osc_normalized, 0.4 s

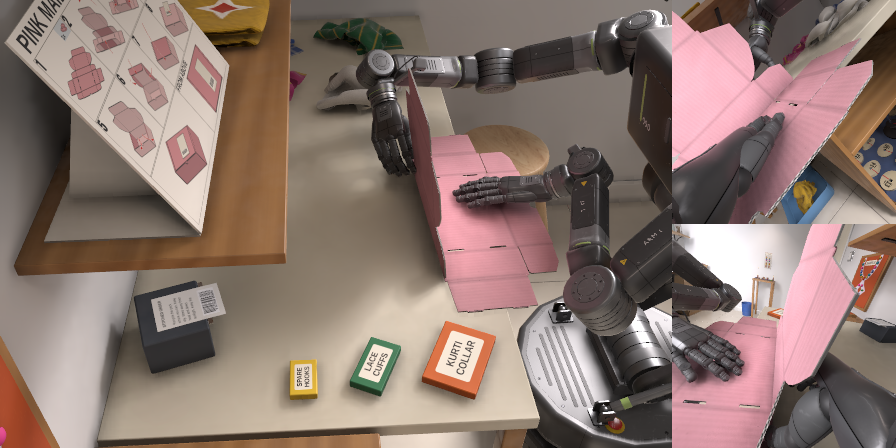R 553 -135 845, -42 30 -86, 27 94 20, 62, tips 13 9 124, 21 89 125, 4 85 125, -13 85 122, -28 88 109. L 375 -34 757, 31 -5 -95, -89 33 -31, 30, tips 55 -104 74, 27 -143 96, 4 -154 101, -18 -145 97, -40 -122 86. Base. Camera 784 1086 1750, -4 -75 -66, -100 7 -2

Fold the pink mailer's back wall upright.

[-0.069, 0.044, -0.005, 0.115, 0.260, -0.343, -0.60, 0.007, -0.037, 0.000, -0.002, 0.018, 0.000, 0.000, 0.025, 0.000, 0.000, 0.016, 0.000, 0.000, 0.021, -0.006, 0.000, 0.000, 0.000, 0.000, 0.000, 0.000, 0.70, 0.000, 0.000, 0.000, 0.000, 0.000, 0.000, 0.000, 0.000, 0.000, 0.000, 0.008, 0.001, 0.000, 0.000, 0.000, 0.000, 0.000, 0.000]
